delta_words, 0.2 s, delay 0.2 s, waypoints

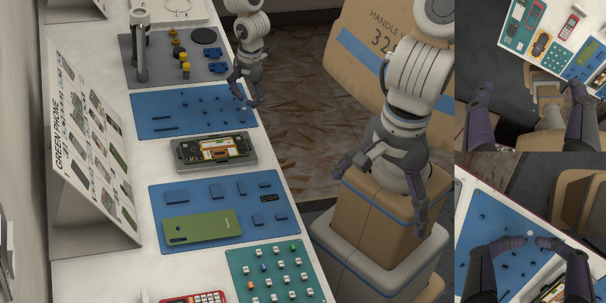R 111 1075 1307, 1 100 0, 69 0 -73, 13, tips 0 -15 130, 0 14 130. L 259 679 619, 0 100 0, -69 0 72, 126, tips 0 75 146, 0 -74 147. Base. Camera 1096, 4 69 72, 100 -6 0

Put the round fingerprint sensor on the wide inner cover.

R down 19 near 1 ccw 1 close 1t500500500i500500500 L left 1 tipaway 0 B500500500
